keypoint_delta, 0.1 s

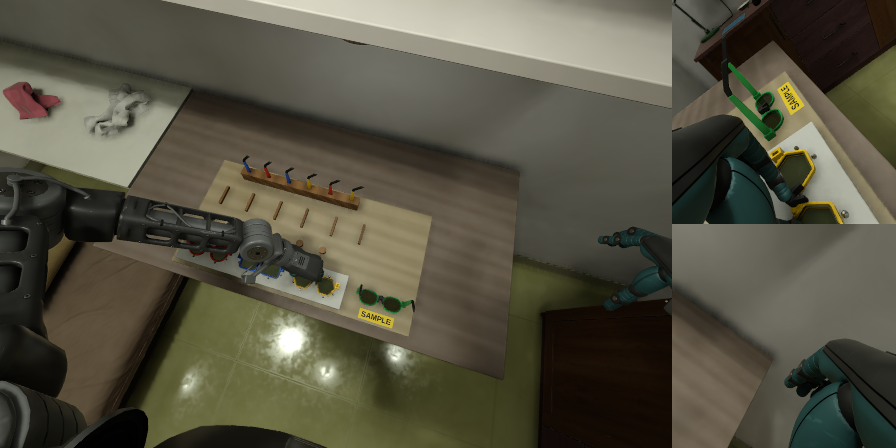R 477 480 99, 0 100 0, 30 0 96, 96, tips 15 -12 123, 21 106 124, 4 106 125, -13 107 122. L -74 769 144, 1 100 1, -96 0 28, 9, tips 15 -29 125, 15 -63 125, 7 -43 74, -10 -41 66. Base. Head 17 69. Camera 821, 0 93 36, 100 0 0

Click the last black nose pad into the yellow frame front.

R500500499t500500500 L498508498493500501501501498t500500500i499497501m499500499r500500500 B500500500
